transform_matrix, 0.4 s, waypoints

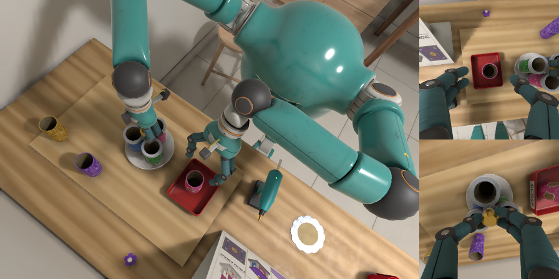R 500 -222 147, 1 0 -100, 17 98 0, 22, tips 0 -20 145, 12 18 146, -12 20 146. L 498 -28 204, 41 -5 -91, -13 -99 0, 72, tips 0 46 145, 12 -44 146, -12 -44 146. Base. Camera 672 33 812, -36 -14 -92, -60 79 12
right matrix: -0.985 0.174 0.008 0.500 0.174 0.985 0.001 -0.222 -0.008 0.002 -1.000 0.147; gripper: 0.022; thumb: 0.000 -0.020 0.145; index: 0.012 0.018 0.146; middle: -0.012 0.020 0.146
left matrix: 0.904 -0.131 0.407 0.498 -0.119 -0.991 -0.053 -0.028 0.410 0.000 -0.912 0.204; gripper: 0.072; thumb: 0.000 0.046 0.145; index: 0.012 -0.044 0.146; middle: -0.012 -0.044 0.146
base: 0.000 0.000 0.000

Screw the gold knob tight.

right matrix: -0.999 0.043 0.003 0.501 0.043 0.999 0.008 -0.221 -0.003 0.008 -1.000 0.147; gripper: 0.031; thumb: 0.000 -0.024 0.145; index: 0.012 0.023 0.145; middle: -0.012 0.024 0.146
left matrix: 0.904 -0.131 0.406 0.498 -0.119 -0.991 -0.053 -0.028 0.410 0.000 -0.912 0.203; gripper: 0.073
